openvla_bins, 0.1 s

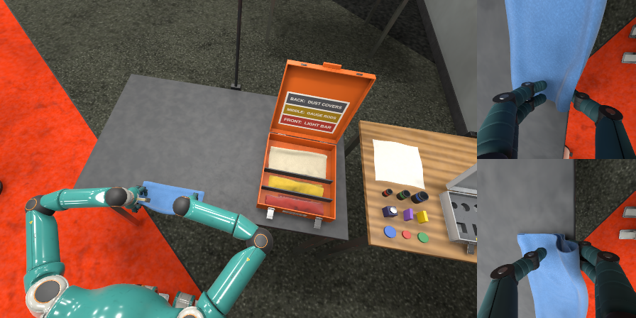R -199 217 1114, 1 20 98, -19 96 -19, 30, tips 0 -24 145, 12 22 147, -12 24 147. L -443 183 1122, 0 19 98, -17 97 -19, 30, tips 0 24 145, 12 -23 147, -12 -24 147. Base. Camera 1124, 5 -46 -89

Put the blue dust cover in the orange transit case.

128 128 129 123 126 127 42 128 129 128 128 127 128 128 127 128 128 129 128 124 127 128 43 128 127 128 128 129 128 128 129 128 128 128 128
